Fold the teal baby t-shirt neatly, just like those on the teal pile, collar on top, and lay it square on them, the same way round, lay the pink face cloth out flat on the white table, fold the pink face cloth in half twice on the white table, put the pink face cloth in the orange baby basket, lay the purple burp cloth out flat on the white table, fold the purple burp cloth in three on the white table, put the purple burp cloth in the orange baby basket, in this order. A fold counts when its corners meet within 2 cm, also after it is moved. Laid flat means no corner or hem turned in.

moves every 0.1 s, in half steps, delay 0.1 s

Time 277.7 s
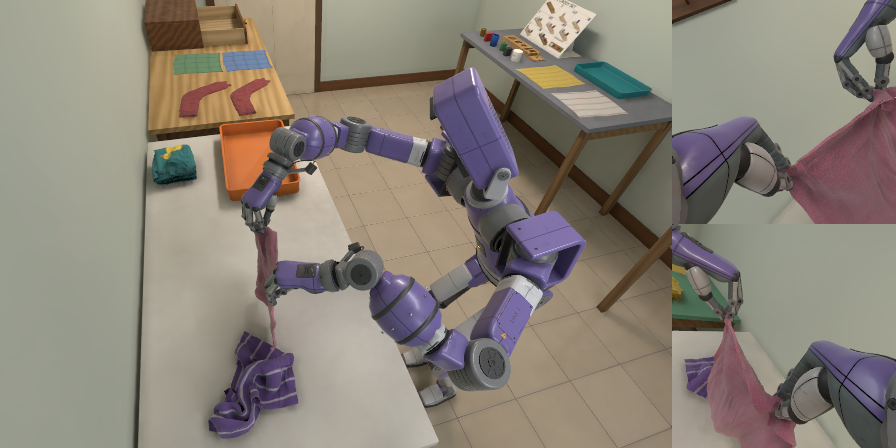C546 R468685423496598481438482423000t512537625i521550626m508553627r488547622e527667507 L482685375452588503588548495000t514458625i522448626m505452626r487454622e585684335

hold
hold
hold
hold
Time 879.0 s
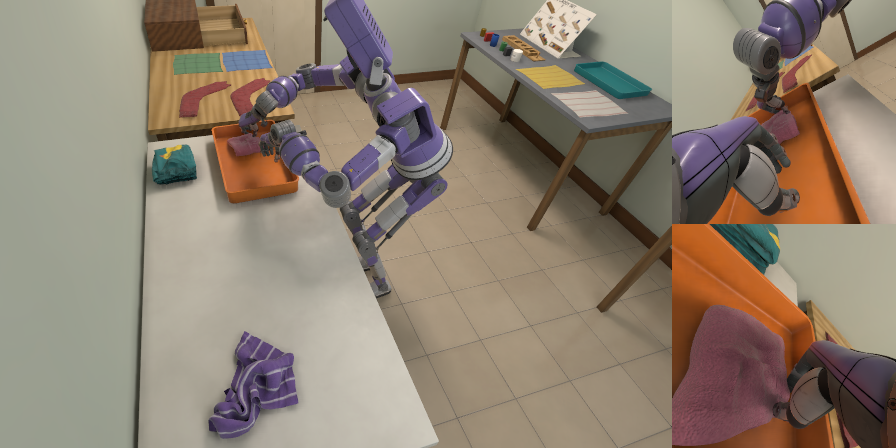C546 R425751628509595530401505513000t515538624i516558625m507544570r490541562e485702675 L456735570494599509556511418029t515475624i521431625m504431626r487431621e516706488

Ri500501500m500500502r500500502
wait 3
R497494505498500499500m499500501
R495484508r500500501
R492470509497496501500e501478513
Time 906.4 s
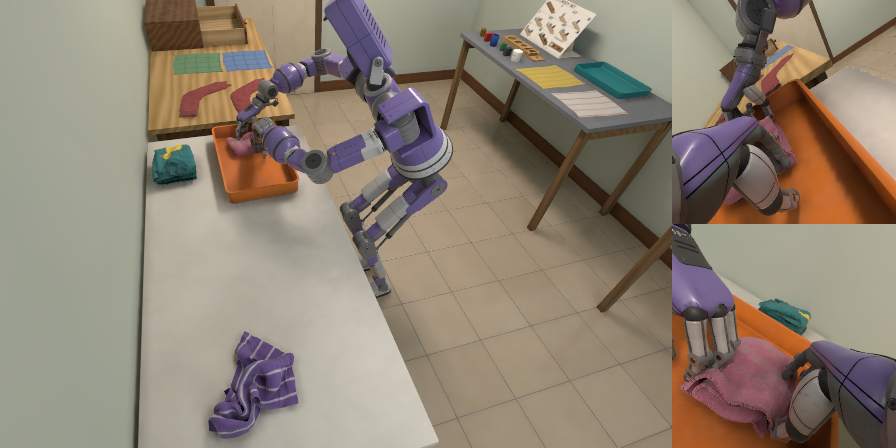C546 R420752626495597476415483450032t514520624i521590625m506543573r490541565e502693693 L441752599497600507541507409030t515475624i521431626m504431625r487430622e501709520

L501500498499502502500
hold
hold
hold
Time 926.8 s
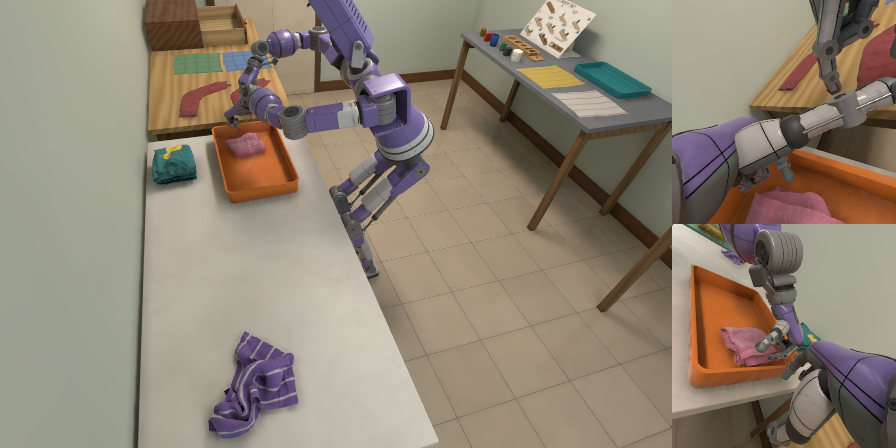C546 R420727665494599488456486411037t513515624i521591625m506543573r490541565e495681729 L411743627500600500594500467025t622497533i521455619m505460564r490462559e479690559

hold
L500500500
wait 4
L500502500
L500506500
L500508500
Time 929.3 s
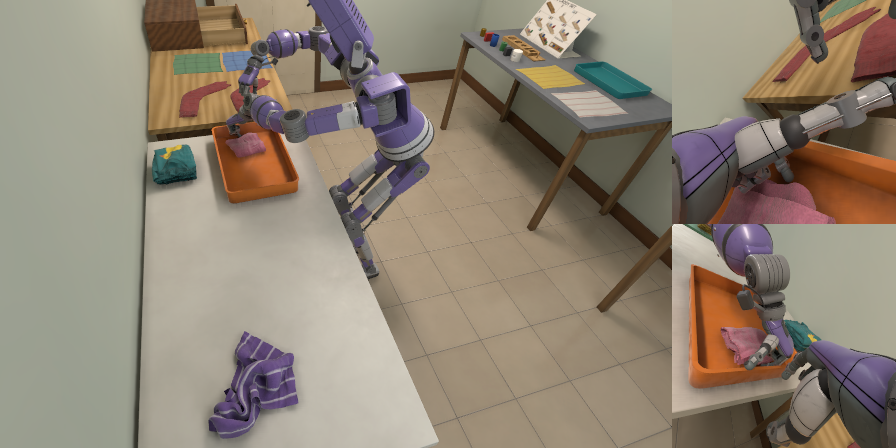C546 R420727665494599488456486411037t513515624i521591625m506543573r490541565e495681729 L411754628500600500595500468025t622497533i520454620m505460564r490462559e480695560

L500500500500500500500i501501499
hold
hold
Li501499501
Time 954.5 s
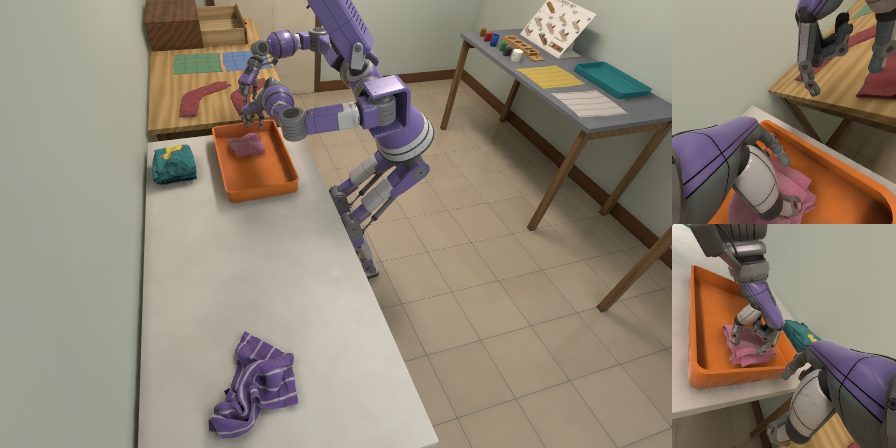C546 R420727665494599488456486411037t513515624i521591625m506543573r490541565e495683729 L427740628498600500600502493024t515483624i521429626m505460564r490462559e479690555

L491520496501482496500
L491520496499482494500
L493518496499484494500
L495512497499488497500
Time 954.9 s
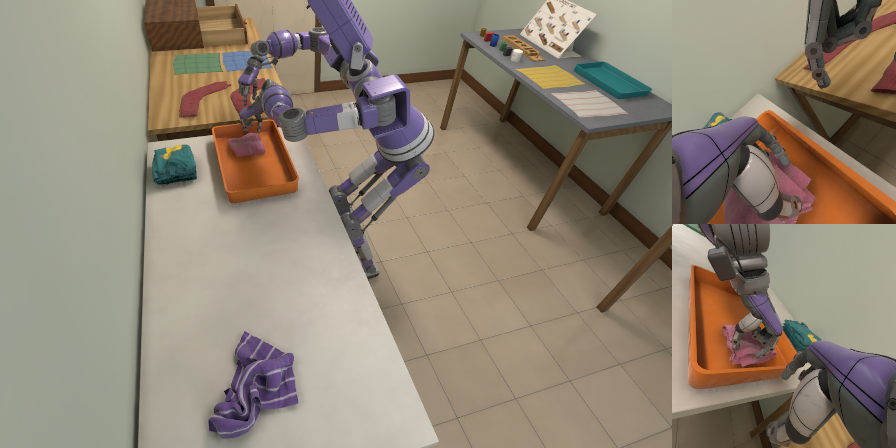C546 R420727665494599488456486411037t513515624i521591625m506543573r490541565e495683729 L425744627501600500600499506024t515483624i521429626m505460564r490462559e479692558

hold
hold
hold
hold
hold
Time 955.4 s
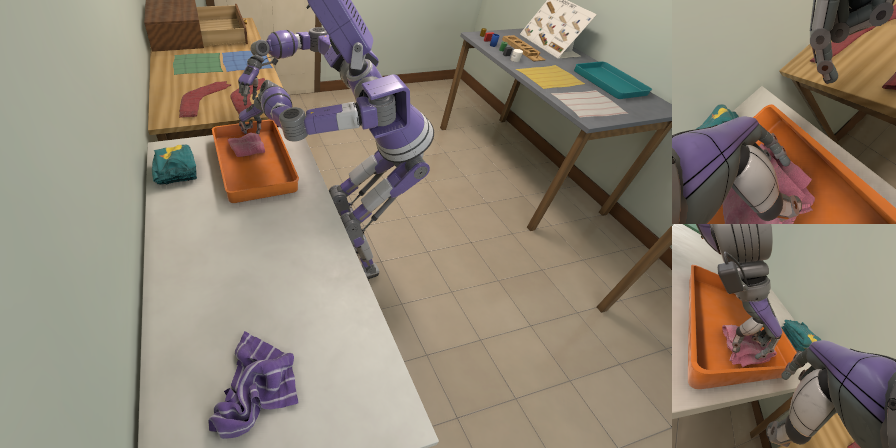C546 R420727665494599488456486411037t513515624i521591625m506543573r490541565e495683729 L425746627502600499599498511024t515483624i521429626m505460564r490462559e479693560

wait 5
L500504500e499496502
L500508500e500498500
L500510500502500501500e501502498
L500514500
L500518500502498501500
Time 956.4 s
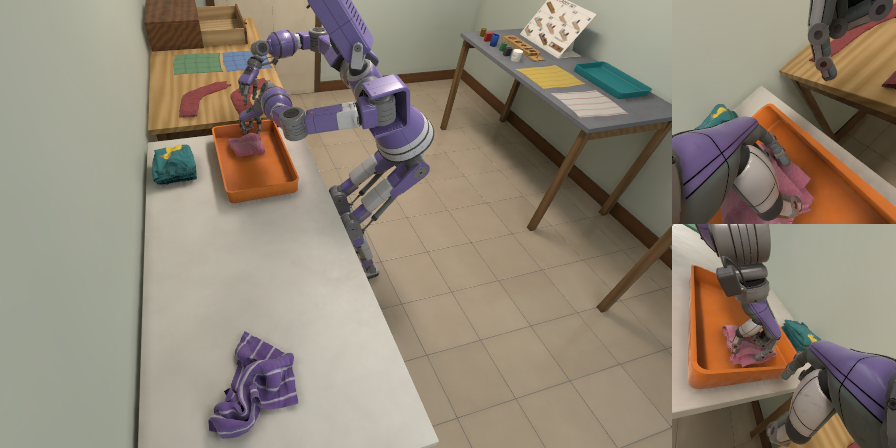C546 R420727665494599488456486411037t513515624i521591625m506543573r490541565e495683729 L425747627502600500599498511024t515483624i521429626m505460564r490462559e479693560

L500520500
L500518500
L500516500
L500512500499500502500
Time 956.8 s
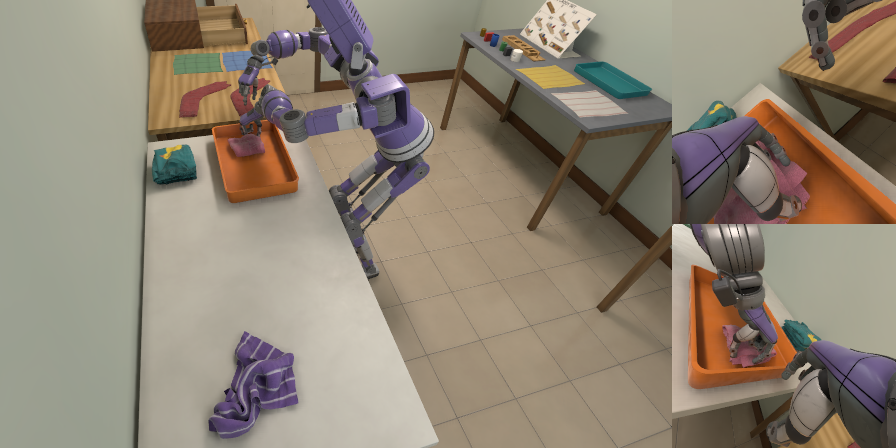C546 R420728665494599488456486411037t513515624i521591625m506543573r490541565e495682729 L425751627502600501599498512024t515483624i521429626m505460564r490462559e479695560

L500510500e503514499
hold
hold
hold
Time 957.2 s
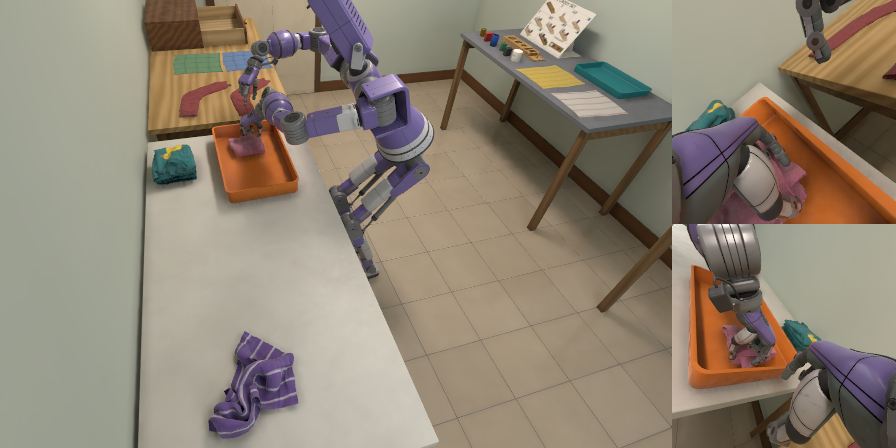C546 R420728665494599488456486411037t513515624i521591625m506543573r490541565e495683729 L425752627501600500599499512024t514483624i521429626m505460564r490462559e479697560

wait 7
L500502500500496500500
L500500500500492500500
L500500500500488500500
L500500500500484500500
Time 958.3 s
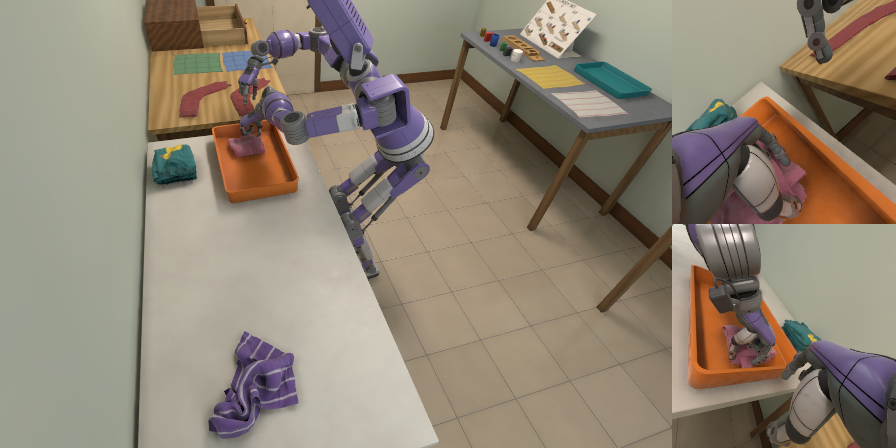C546 R420727665494599488456486411037t513515624i521591625m506543573r490541565e495683729 L425752627501600500599499514024t514483624i521429626m505460564r490462559e479697561

L500502500500482500500
L500502500500480500500
L499502502499478502500
L499502502499478502500
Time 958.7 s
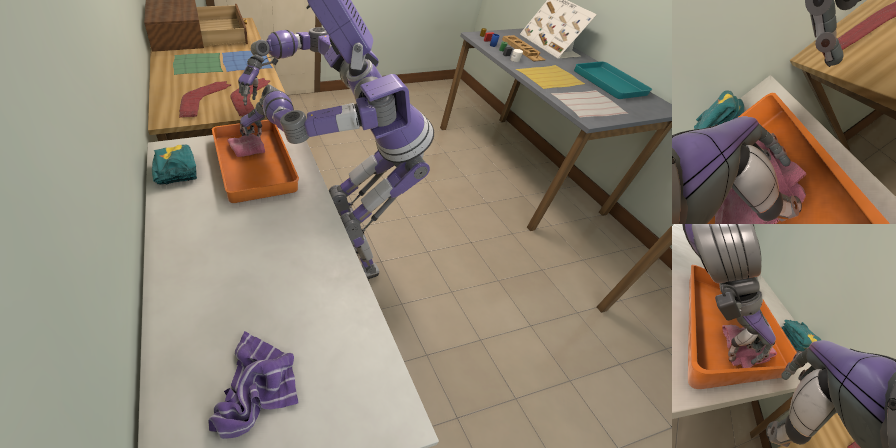C546 R420727665494599488456486411037t513515624i521591625m506543573r490541565e495683729 L425752627501600501597499526024t514483624i521429626m505460564r490462559e480698564

L502502501500480500500
L502500501500482500500
L500500500499486502500
L500502500499490502500
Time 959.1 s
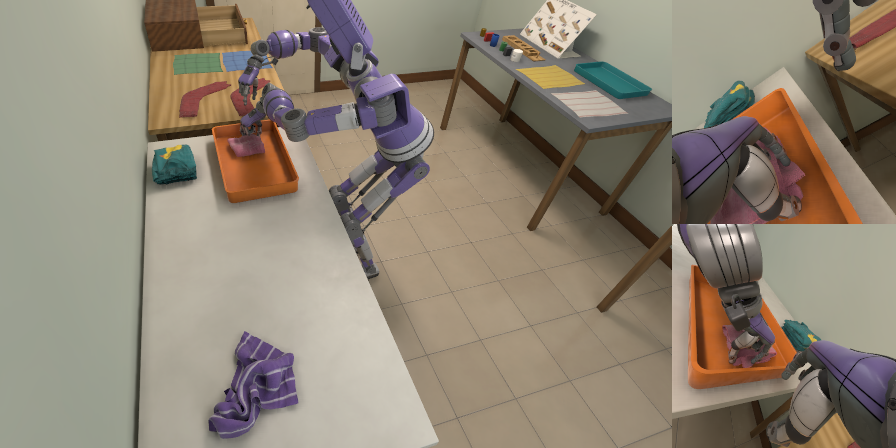C546 R420727665494599488456486411037t513515624i521591625m506543573r490541565e495683729 L425752628500600501592500540024t514483624i521429626m505460564r490462559e480699568

L500502500
hold
hold
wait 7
L500494500
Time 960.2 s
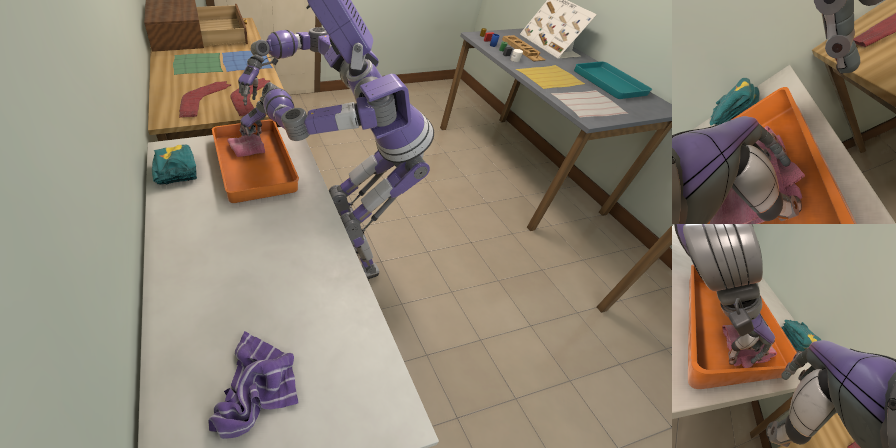C546 R420727665494599488456486411037t513515624i521591625m506543573r490541565e495683729 L425752628499600500590501544024t514483624i521429626m505460564r490462559e480699570

L500486500
L501478498
L502476501500502500500
L502474501500506500500
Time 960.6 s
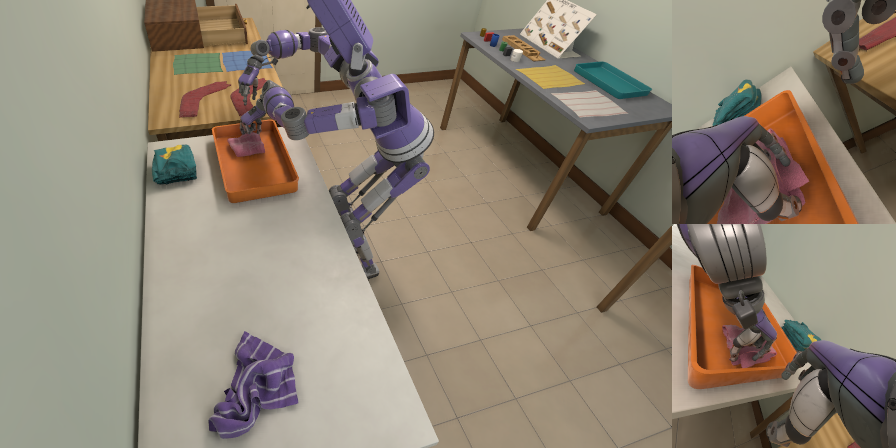C546 R420727665494599488456486411037t513515624i521591625m506543573r490541565e495683729 L425749627499600500590501544024t514483624i521429626m505460564r490462559e480698569

L500474500500510500500e495482490
L499476497500516500500e495482482
L499480497499520502500e496484476
L502488497499520502500e499490473
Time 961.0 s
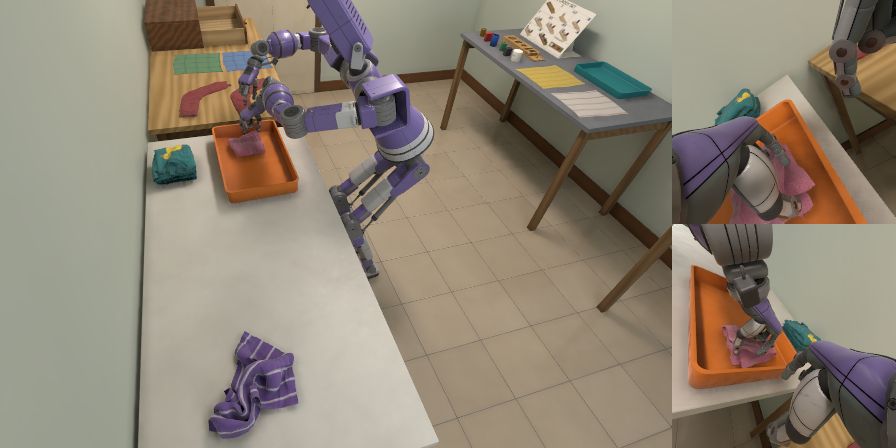C546 R420727665494599488456486411037t513515624i521591625m506543573r490541565e495683729 L425744627499600500593501536024t514483624i521429626m505460564r490462559e479695567

L501492498500514500500
hold
hold
L500500500t501497501i500502500
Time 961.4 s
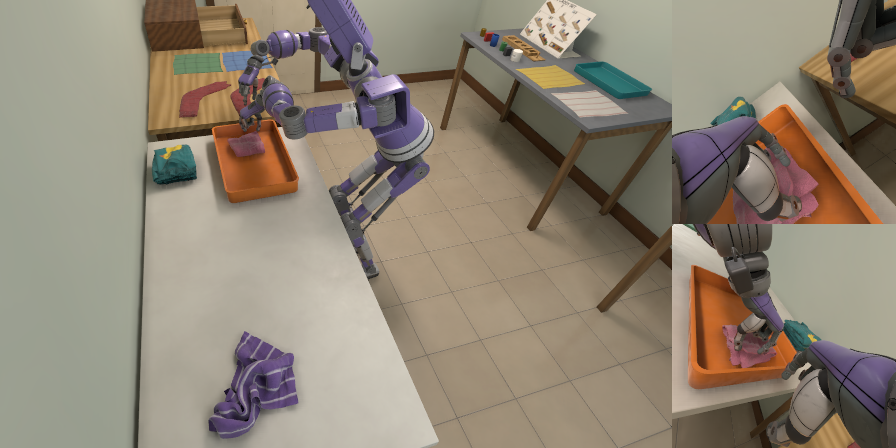C546 R420727665494599488456486411037t513515624i521591625m506543573r490541565e495683729 L425742627499600500596501528024t514483624i521429626m505460564r490462559e478693563

Lt501494501
Lt500495500i500502500
hold
hold
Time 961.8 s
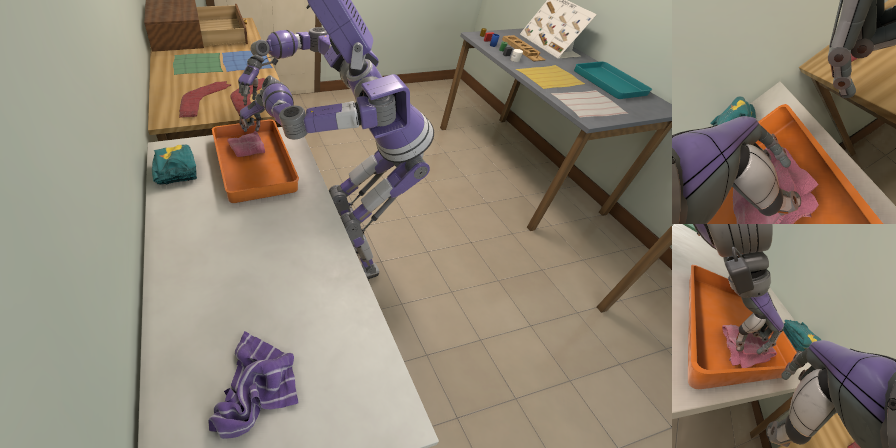C546 R420727665494599488456486411037t513515624i521591625m506543573r490541565e495683729 L425742627499600500596501528018t515478625i521431626m505460564r490462559e478693563

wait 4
L503498499499502504500
L504498498496506509500
L506496494495510516500
L507494493494512520500
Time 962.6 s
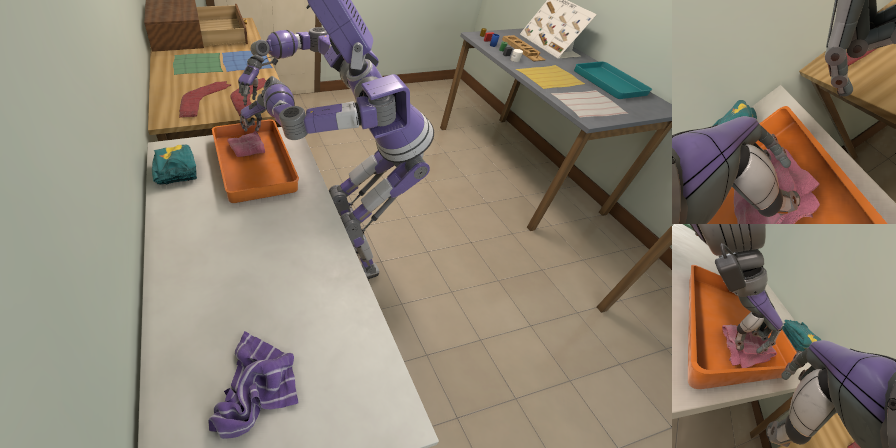C546 R420727665494599488456486411037t513515624i521591625m506543573r490541565e495683729 L425742627494600498597506525017t515478624i521431626m505460564r490462559e478693562

L508492491494514527500e505510470
L511492490495516530500e509524468
L513494492496516528500e512532467
L510496492496514524500e512532470
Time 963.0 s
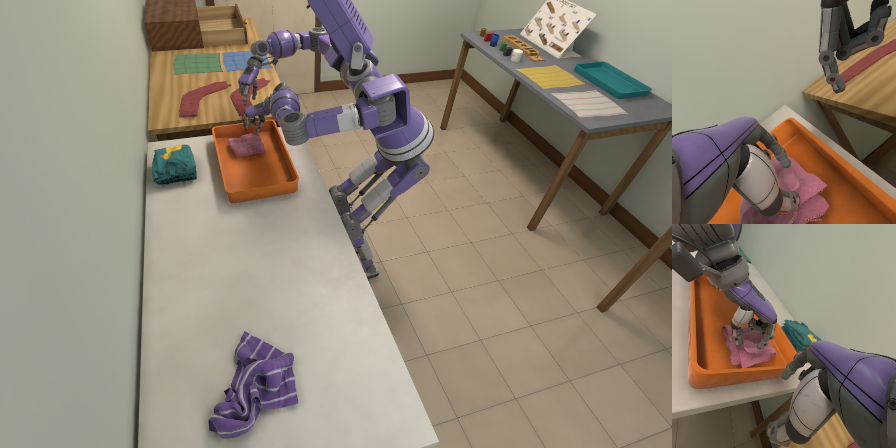C546 R420727665494599488456486411037t513515624i521591625m506543573r490541565e495683729 L427740625475597496596526514017t515478624i521431626m505460564r490462559e479695557

L506496494498512518500e509522479
L505498496498508513500
hold
hold
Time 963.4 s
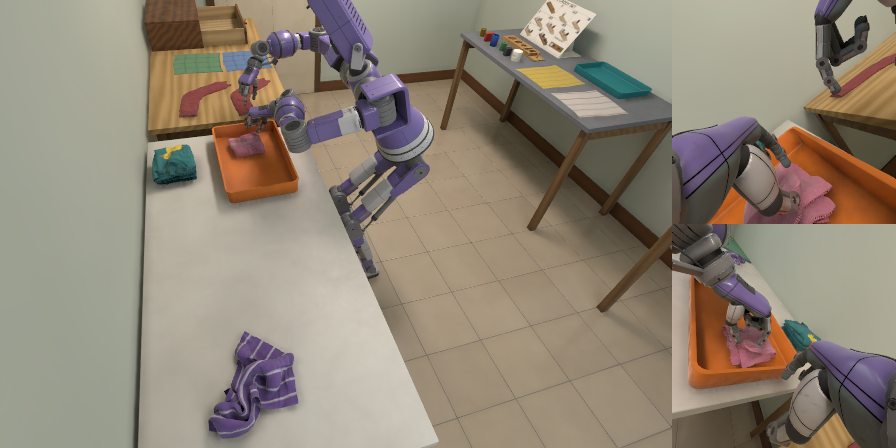C546 R420727665494599488456486411037t513515624i521591625m506543573r490541565e495683729 L428739624463593497593537507017t515478624i521431626m505460564r490462559e481700552

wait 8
L501502503
L500504507
L501508510
L500512512
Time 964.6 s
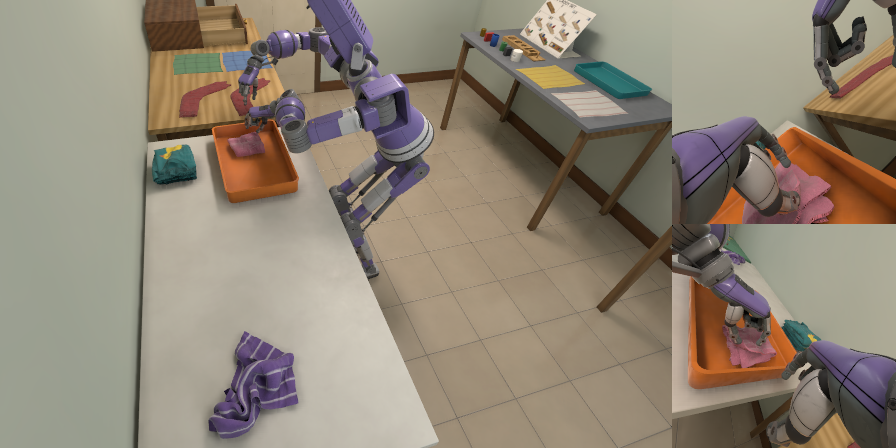C546 R420727665494599488456486411037t513515624i521591625m506543573r490541565e495683729 L428740624463593497592537507017t515478624i521431626m505460564r490462559e481700552

L499516509
L499520504e507522507
L496520499e511528502
L492520495e510526499
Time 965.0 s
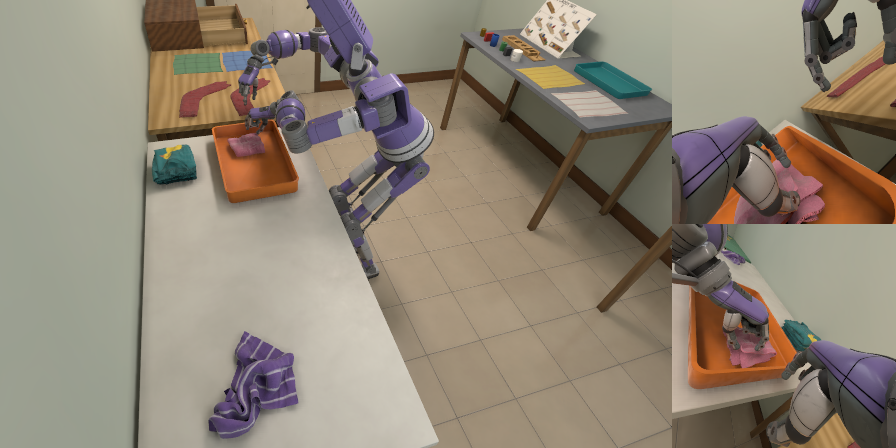C546 R420727665494599488456486411037t513515624i521591625m506543573r490541565e495683729 L427743626463593497593537507017t515478624i521431626m505460564r490462559e482703554

L492522495
L497522498
L500520500
L500518500
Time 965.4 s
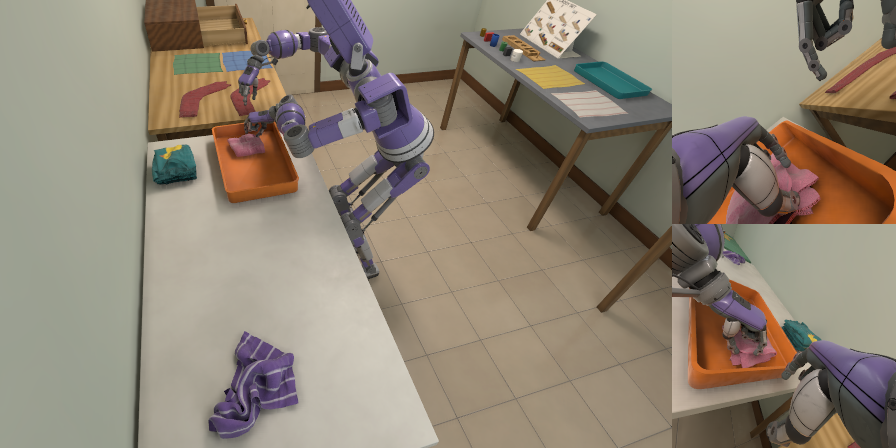C546 R420728665494599488456486411037t513515624i521591625m506543573r490541565e495683729 L426747625463593497593537507017t515478624i521431626m505460564r490462559e484707554

L500514500
L500512500
hold
hold
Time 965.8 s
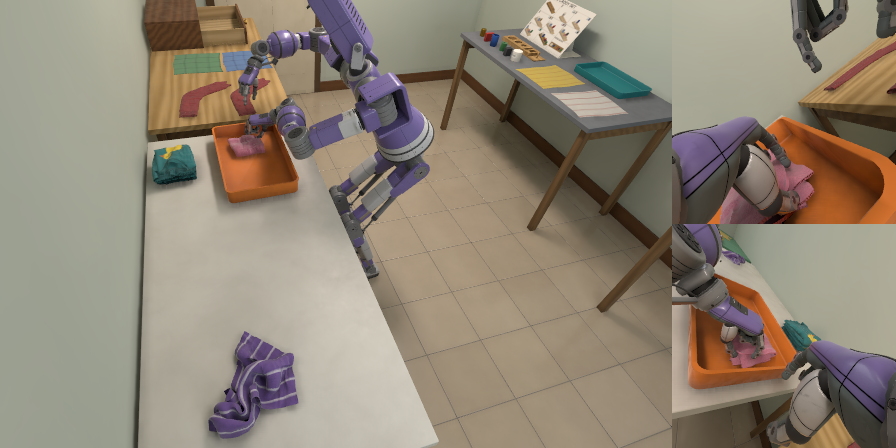C546 R420727665494599488456486411037t513515624i521591625m506543573r490541565e495683729 L426750625463593497592537507017t514477624i521431626m505460564r490462559e484709554

hold
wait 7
L498502503
L497500505e504510505
L496500507e507516507
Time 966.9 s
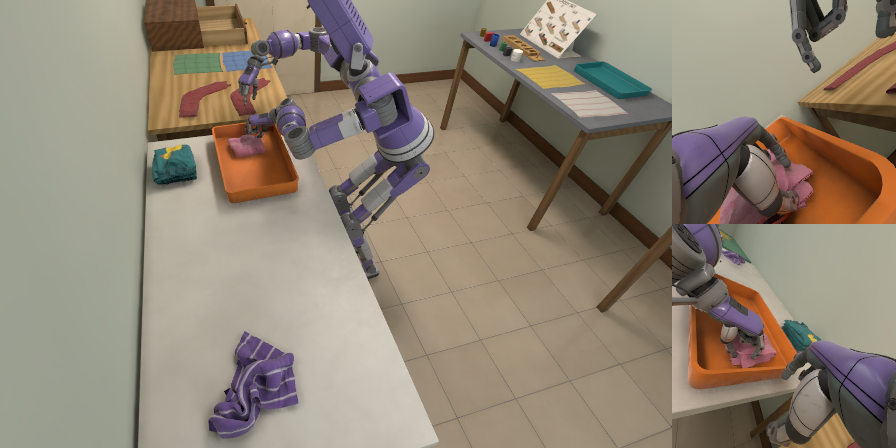C546 R420727665494599488456486411037t513515624i521591625m506543573r490541565e495683729 L426750626463593497593537507017t514477624i521431626m505460564r490462559e484709555

L496502509e508518510
L495502511
L497502512
L497502508
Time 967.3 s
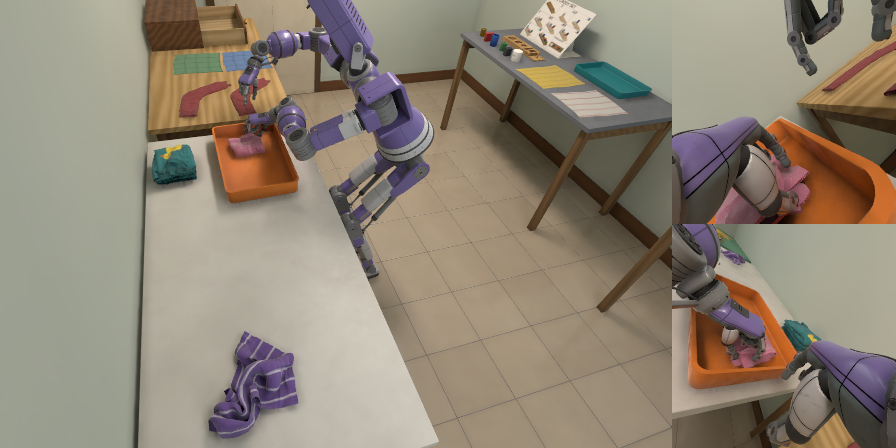C546 R420727665494599488456486411037t513515624i521591625m506543573r490541565e495683729 L425750627463593497593537507017t513477624i521431626m505460564r490462559e485711557

hold
hold
L500494500
L499488502
L498482503
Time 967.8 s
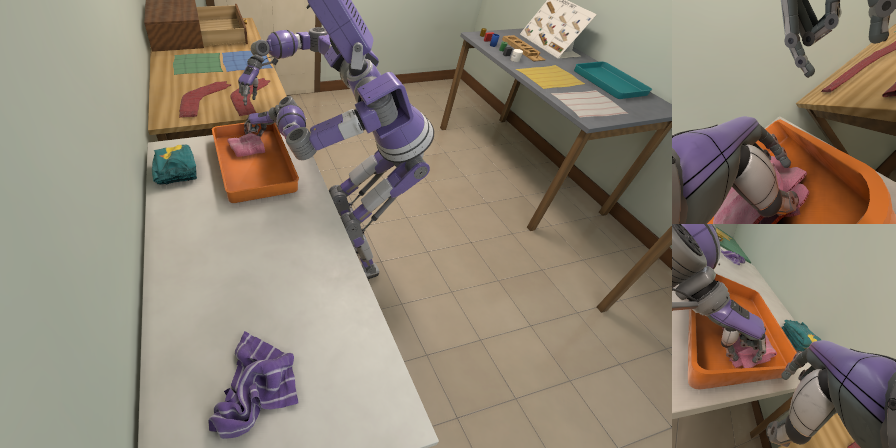C546 R420727665494599488456486411037t513515624i521591625m506543573r490541565e495683729 L425749628463593497593537507017t513477624i521431626m505460564r490462559e485711557

L498480503
L496480502
L491484499
L483490496
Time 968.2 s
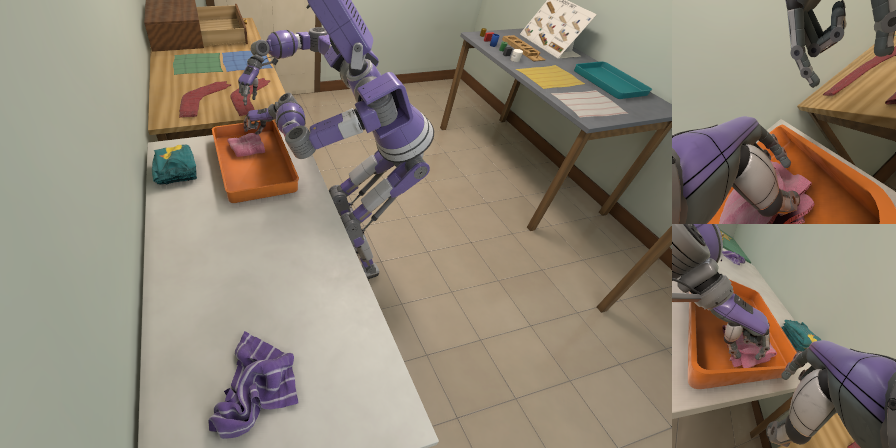C546 R420727665494599488456486411037t513515624i521591625m506543573r490541565e495683729 L425746629463593497593537507017t514478624i521431626m505460564r490462559e484710558

L477494495
L478496493
L483498496
L491500496
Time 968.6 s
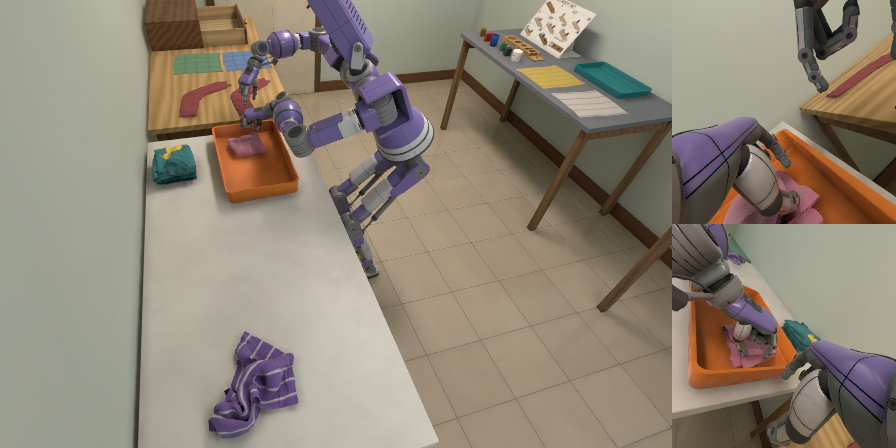C546 R420727665494599488456486411037t513515624i521591625m506543573r490541565e495683729 L421744628463593497593537507017t514478624i521431626m505460564r490462559e484709558

hold
hold
hold
Li500490500
Li500486501
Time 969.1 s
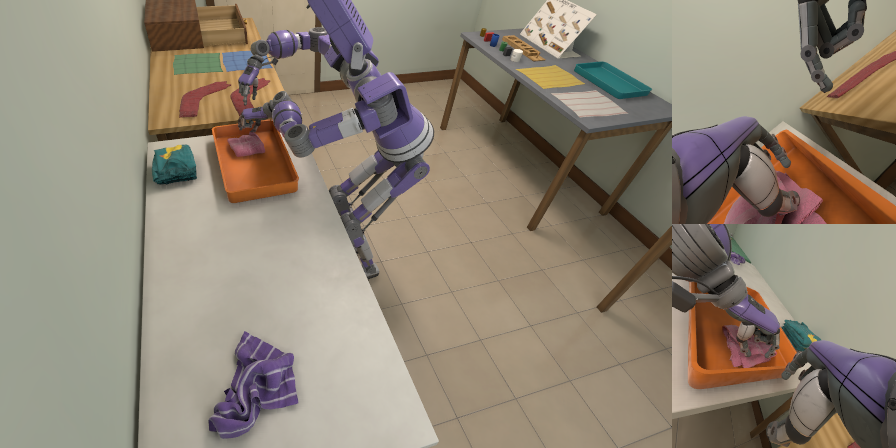C546 R420727665494599488456486411037t513515624i521591625m506543573r490541565e495683729 L420744627463593497592537507017t514478624i521431626m505460564r490462559e484709558

Li500486501
Li500490500
Li500492500
Li500494500
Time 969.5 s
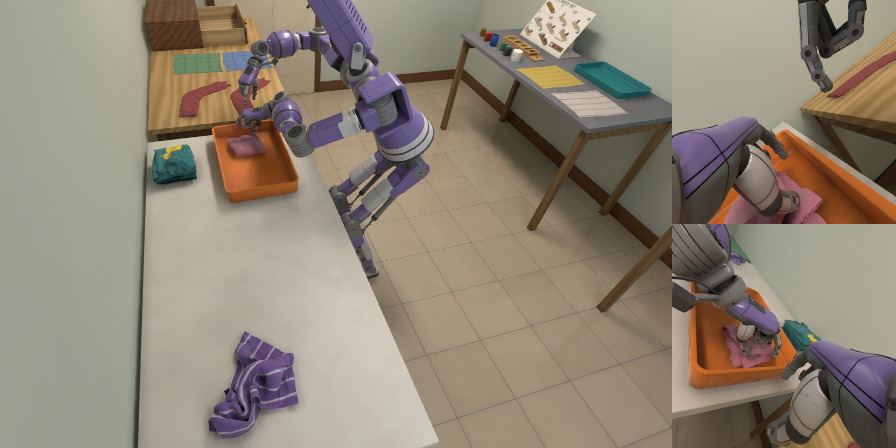C546 R420727665494599488456486411037t513515624i521591625m506543573r490541565e495683729 L420744627463593497592537507026t514478624i521415626m505460564r490462559e484709558

hold
Li500496500
hold
Li500497500
Li500497500
Li500497500
Li500497500
Li500496499
Li500496499
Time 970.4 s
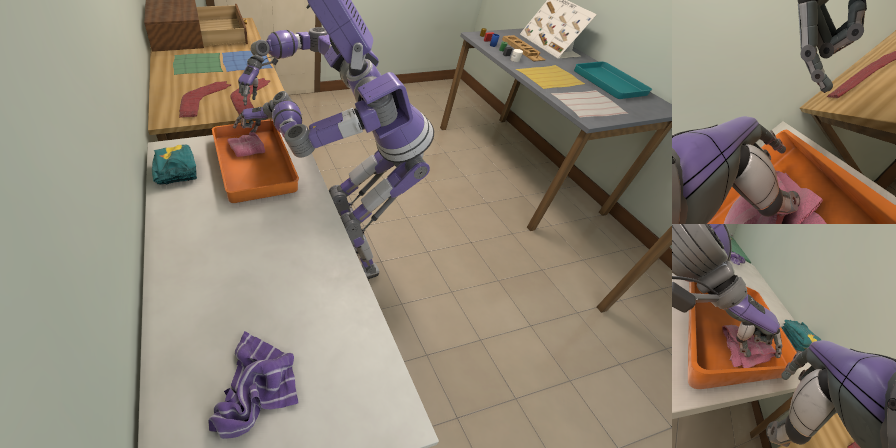C546 R420727665494599488456486411037t513515624i521591625m506543573r490541565e495683729 L420744627463593497592537507031t515478624i521403627m505460564r490462559e484709558

Li500496499
Li500498500
Li500499500
Li500498499
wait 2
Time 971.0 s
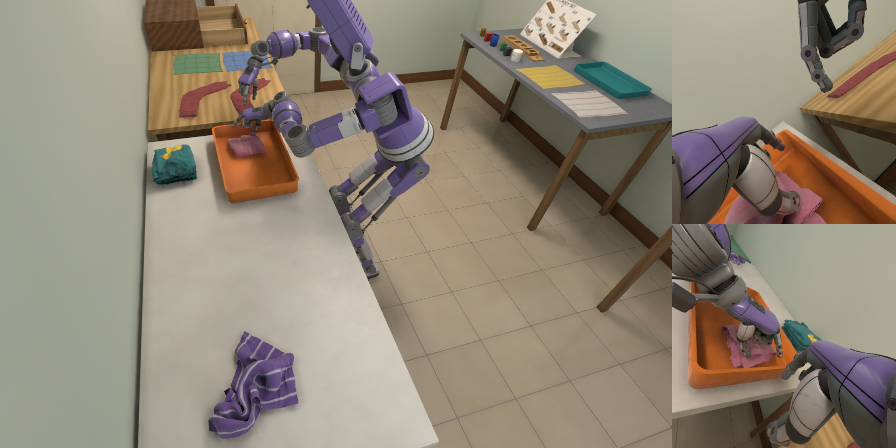C546 R420727665494599488456486411037t513515624i521591625m506543573r490541565e495683729 L420744627463593497592537507034t515478624i521399626m505460564r490462559e484709558

L500504500i500501501
L500508500i500503501
L498514499i500501500
L497516501i500498499e501502503
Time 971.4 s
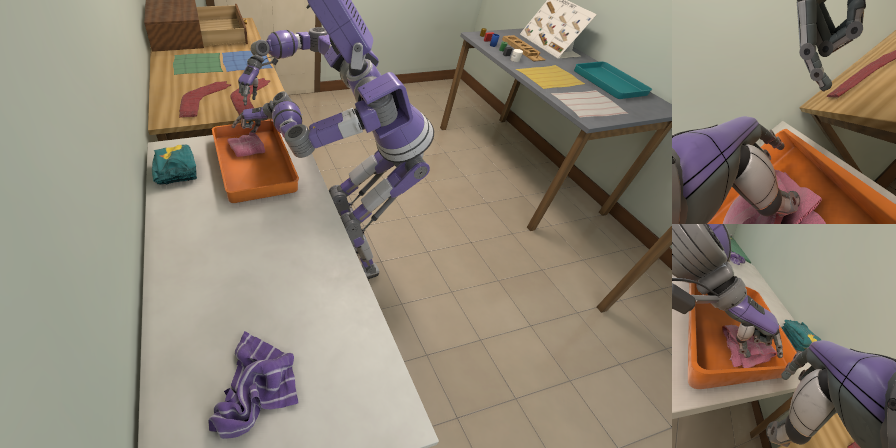C546 R420727665494599488456486411037t513515624i521591625m506543573r490541565e495683729 L420745627463593497592537507034t515478624i521398625m505460564r490462559e484709558

L497518501i500498500e501502503
L497518501i500501501e502504501
L498516499i500501500
L498512499i500499500
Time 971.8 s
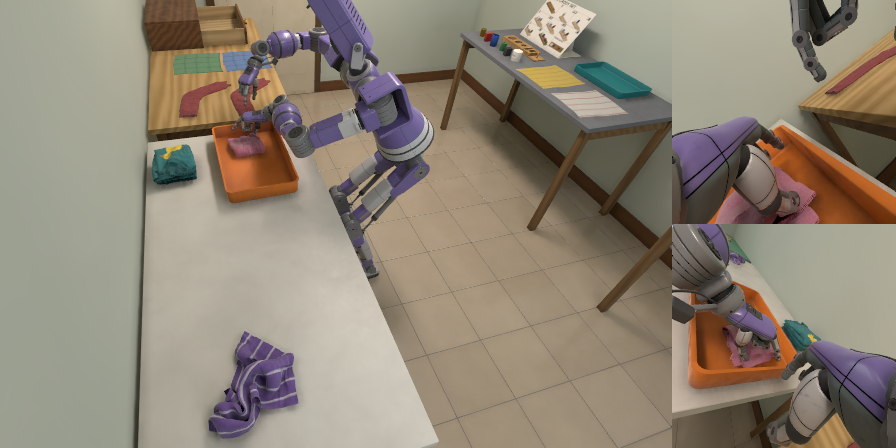C546 R420727665494599488456486411037t513515624i521591625m506543573r490541565e495683729 L419748627463593497592537507034t514478624i521397625m505460564r490462559e484710558

hold
hold
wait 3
L499502497
L502500497
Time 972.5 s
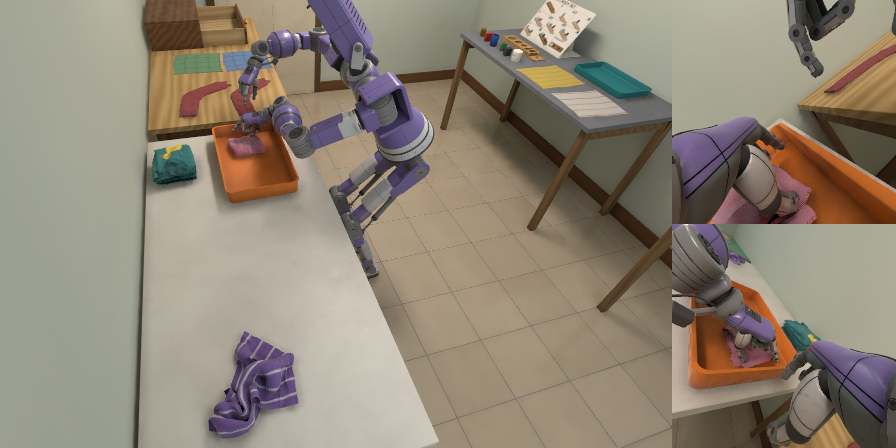C546 R420727665494599488456486411037t513515624i521591625m506543573r490541565e495683729 L419749627463593497593537507033t514477624i521398625m505460564r490462559e485710558

L505500496
L507502497500502500500
L509502497500504500500
L511502498500504500500
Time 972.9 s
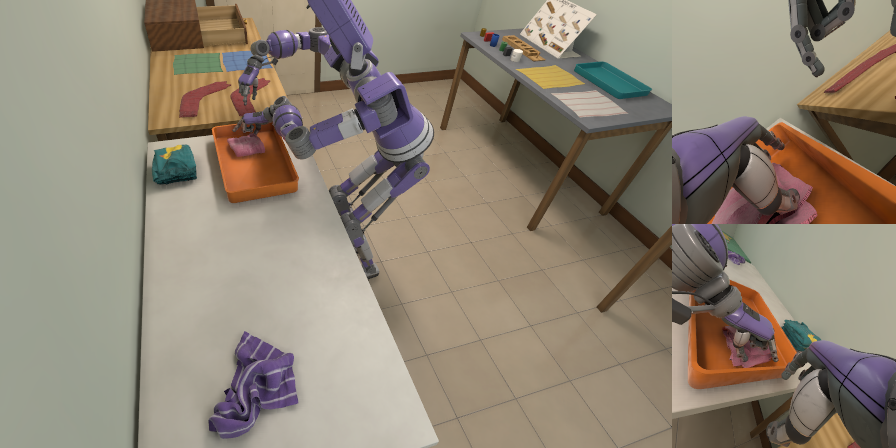C546 R420727665494599488456486411037t513515624i521591625m506543573r490541565e495683729 L420749627463593498593537506031t515475624i521398625m505460564r490462559e485710557

L511502498500504500500
L509502497500504500500
L508502498
L506502499500502500500
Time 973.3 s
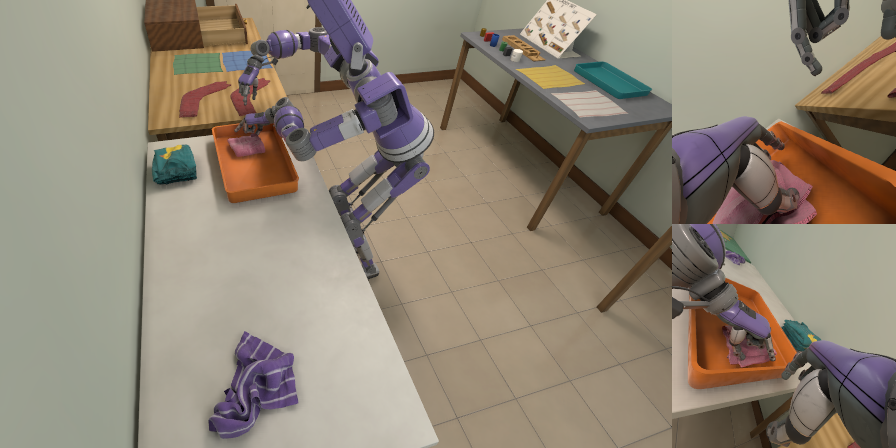C546 R420727665494599488456486411037t513515624i521591625m506543573r490541565e495683729 L422749626463593499593537504031t515475624i521398625m505460564r490462559e485711555

hold
hold
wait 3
L500496500
L500492500499498497500
